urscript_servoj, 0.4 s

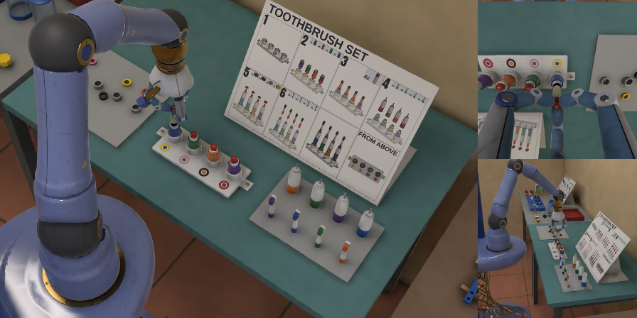R joints -36 19 -27 115 11 49 -57, 447 88 962, -1 0 -100, 50 87 0, 9, tips 0 -13 132, 10 6 132, -11 7 132. Torso joints 530. Base. Camera -285 -560 2186, 48 31 -82, 58 -81 4
servoj([-0.6248, 0.3274, -0.4719, 2.0040, 0.1986, 0.8628, -1.0034])
rq_move(239)
set_thumb([0.000, -0.013, 0.132])
set_index([0.010, 0.006, 0.132])
set_middle([-0.011, 0.007, 0.132])
set_torso([0.530])
set_base([0.000, 0.000, 0.0000])

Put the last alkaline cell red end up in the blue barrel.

servoj([-0.6336, 0.3258, -0.4724, 2.0177, 0.1928, 0.8377, -0.9934])
rq_move(255)
set_thumb([0.000, -0.006, 0.127])
set_index([-0.002, -0.001, 0.123])
set_middle([0.000, 0.000, 0.123])
set_base([0.000, 0.000, -0.0001])
